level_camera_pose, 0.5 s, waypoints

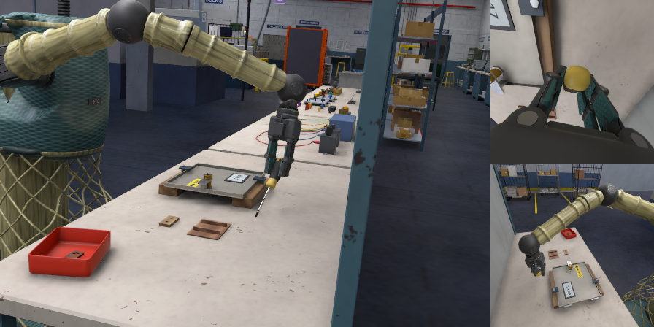R 118 354 1379, -11 98 -19, 88 0 -48, 32. Camera 466, 2 24 97, 100 -7 0
R530588595489598481588500452032

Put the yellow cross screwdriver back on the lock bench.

R534602603498600497588500452029
